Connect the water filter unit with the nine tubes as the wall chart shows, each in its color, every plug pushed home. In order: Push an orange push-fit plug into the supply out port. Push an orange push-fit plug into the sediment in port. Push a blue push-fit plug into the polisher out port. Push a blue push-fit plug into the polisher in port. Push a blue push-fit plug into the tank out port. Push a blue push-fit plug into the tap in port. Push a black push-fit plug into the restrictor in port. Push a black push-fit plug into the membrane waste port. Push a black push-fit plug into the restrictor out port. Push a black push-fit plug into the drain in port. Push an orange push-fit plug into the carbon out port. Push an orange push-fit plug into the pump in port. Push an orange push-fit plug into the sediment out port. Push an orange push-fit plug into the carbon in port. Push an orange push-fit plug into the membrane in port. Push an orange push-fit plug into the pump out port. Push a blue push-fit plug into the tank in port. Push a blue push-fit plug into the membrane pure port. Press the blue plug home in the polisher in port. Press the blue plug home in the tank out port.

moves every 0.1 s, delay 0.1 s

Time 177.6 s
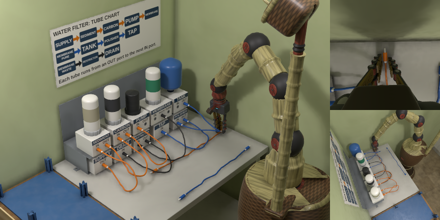C530 R574849810511599513575500433020e597703738

hold
hold
hold
hold
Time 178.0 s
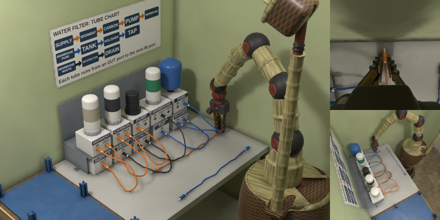C530 R574849810511599513575501433013e597703738

hold
hold
hold
hold
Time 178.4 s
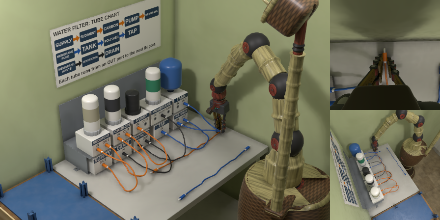C530 R574849810511599513575501433012e597703738

hold
hold
hold
R507494492
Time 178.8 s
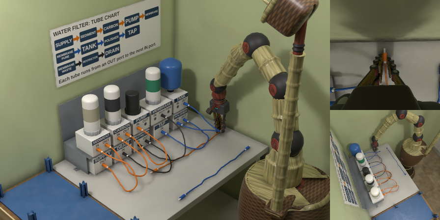C530 R574849810511599513575501433012e597703738

R513488485
R521486477
R529487469
R532485465
